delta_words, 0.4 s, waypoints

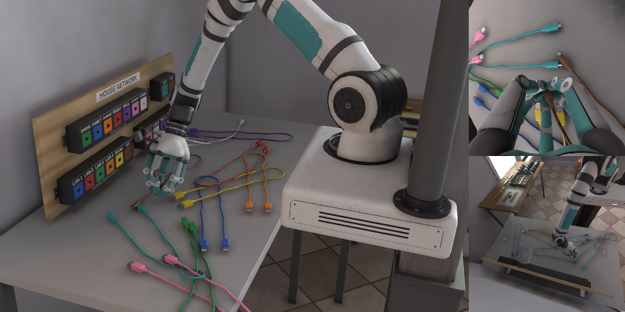R -178 658 1220, -24 85 -47, 39 53 75, 9, tips 0 -13 144, 11 -3 146, 8 9 145, -9 9 144, -11 -4 145. Base. Camera 707, 1 41 91, 100 -3 0

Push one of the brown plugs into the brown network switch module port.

R down 2 tipaway 4 tipright 2 close 9t500515490i473509479m483480481r516480482l526508479 B500499500
